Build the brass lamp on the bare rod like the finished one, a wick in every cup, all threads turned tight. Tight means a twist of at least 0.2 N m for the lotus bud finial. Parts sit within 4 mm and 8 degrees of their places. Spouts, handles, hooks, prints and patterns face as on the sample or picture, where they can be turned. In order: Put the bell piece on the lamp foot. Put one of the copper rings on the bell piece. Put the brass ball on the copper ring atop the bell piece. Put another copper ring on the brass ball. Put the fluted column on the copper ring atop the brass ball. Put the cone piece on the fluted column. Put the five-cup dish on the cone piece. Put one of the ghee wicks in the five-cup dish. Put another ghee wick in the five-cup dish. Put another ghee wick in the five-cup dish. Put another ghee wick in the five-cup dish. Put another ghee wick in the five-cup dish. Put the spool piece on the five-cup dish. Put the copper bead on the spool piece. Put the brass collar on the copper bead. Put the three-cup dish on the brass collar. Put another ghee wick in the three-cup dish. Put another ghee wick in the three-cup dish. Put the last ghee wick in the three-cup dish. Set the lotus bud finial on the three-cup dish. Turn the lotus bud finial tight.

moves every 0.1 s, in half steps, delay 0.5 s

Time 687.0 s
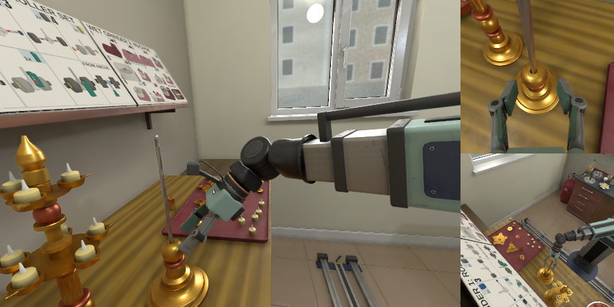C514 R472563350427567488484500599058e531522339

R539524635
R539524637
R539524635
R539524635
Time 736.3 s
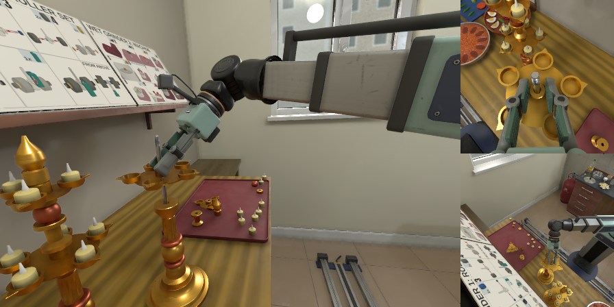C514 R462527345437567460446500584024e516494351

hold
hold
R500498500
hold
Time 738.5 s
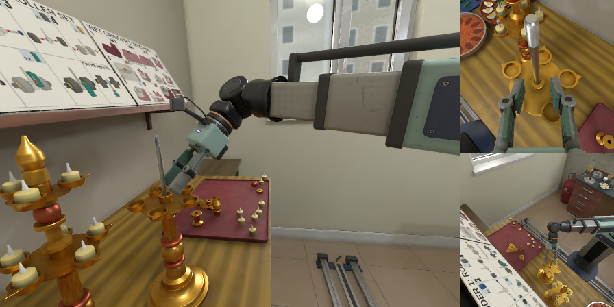C514 R468531349437567460446500584034e520495354

R556544622
R556544622
R557544624
R555544625500502500500
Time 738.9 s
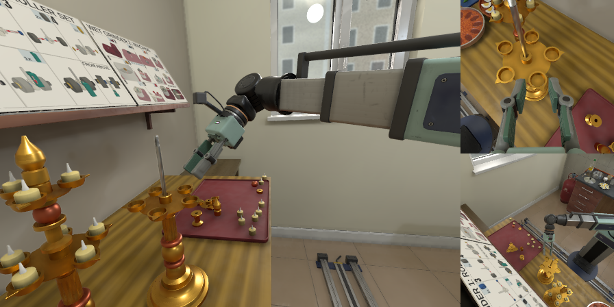C514 R477532365437567460446500584034e528496367

R555546625
R555546625
R555546627502502500500
R556546628
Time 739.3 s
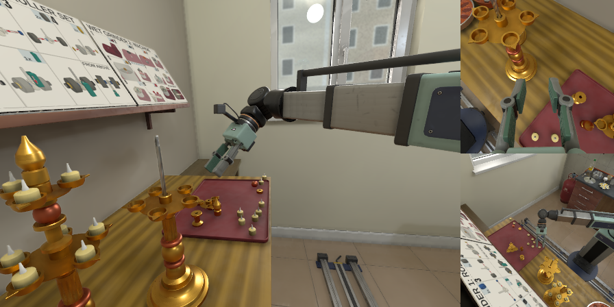C514 R486539385437567460447500585034e534502386

R556546628501502498500
R555546627500502498500
R557546624
R557546624500502500500
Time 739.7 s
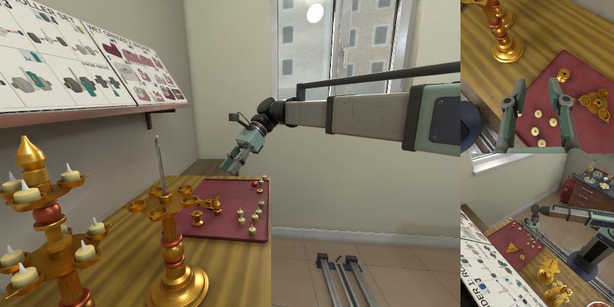C514 R495547405436566461448500585034e541508405

R555544625
R555546625
R555546625500502500500
R554544623
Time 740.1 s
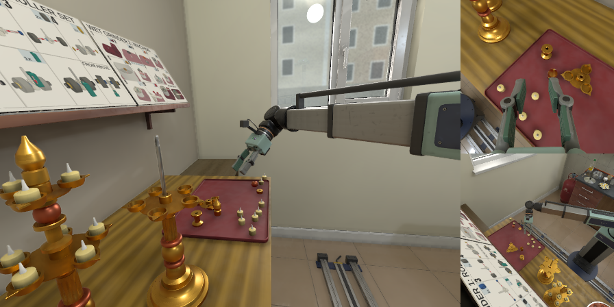C514 R504554426436567461448500586034e548515424

R555544625
R554546623502502500500
R555548625
R554548621
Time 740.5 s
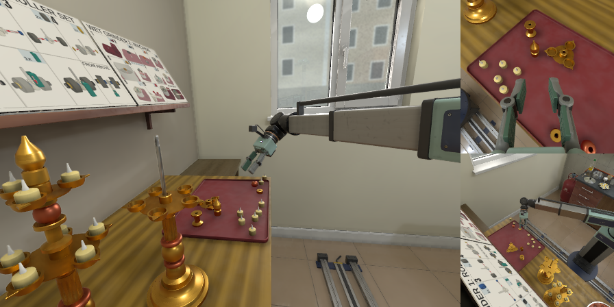C514 R513561446436567462449500586034e556521444

R546546606500502500500
R539544585
R526536557
R516528533
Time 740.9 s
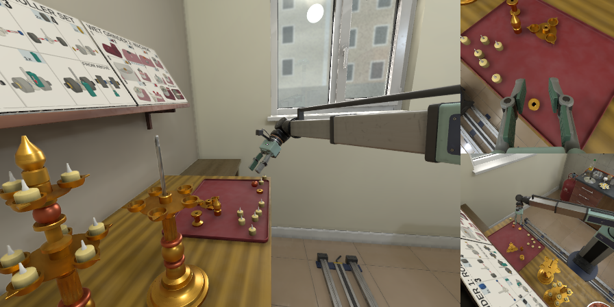C514 R522569466435567463450500586034e563528463

hold
R501506506
hold
hold
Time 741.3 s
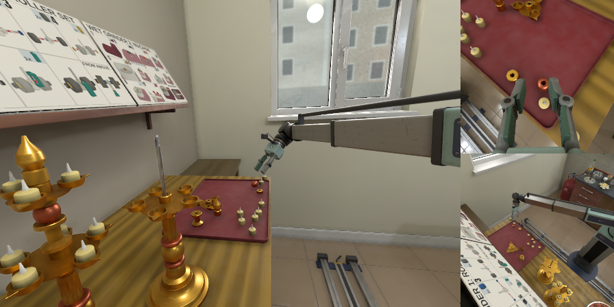C514 R528576481435566463450500587034e569535478

hold
R500508500
R498518500
R498534499
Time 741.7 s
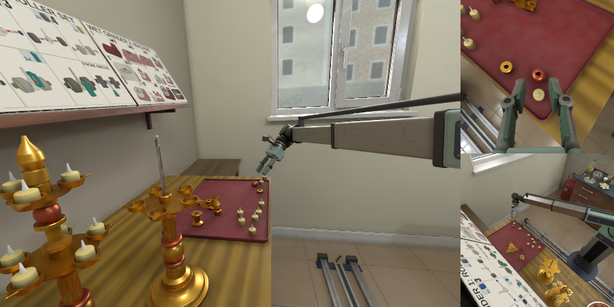C514 R529578483435567463450500587034e570537480

R496544499
R498548499
R498544499
R500532500
R500518500
hold
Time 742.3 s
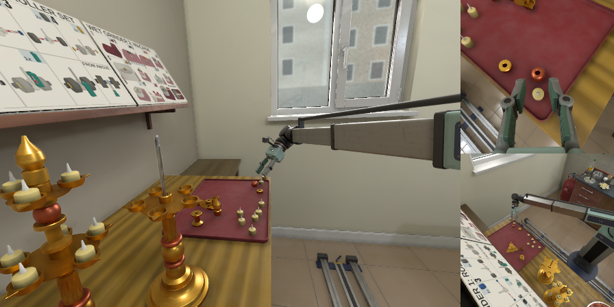C514 R529581483435567463450500587034e570540480

hold
R500502500500500500486
hold
hold
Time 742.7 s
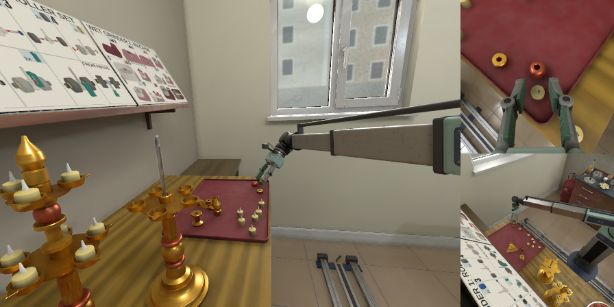C514 R529588483435567463451500587034e569546480

hold
hold
hold
R500490500
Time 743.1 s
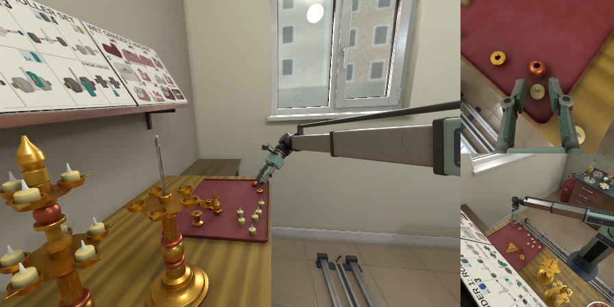C514 R529588483435567463451500587032e569546480

R500480500
R499456494
R495438487
R485426463
R476428436
R465436408
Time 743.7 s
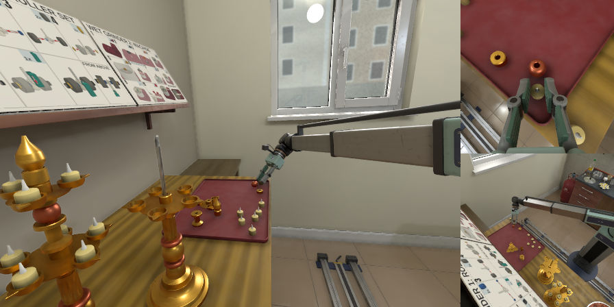C514 R529588483435567463451500587021e569545480

R459444389
R453452375
R450454368
R449454366
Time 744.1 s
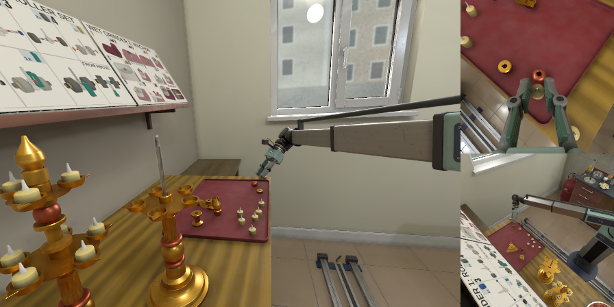C514 R527578480435567463450500587021e568536475

R449452366500500500500
R450454368
R450454370
R450456370
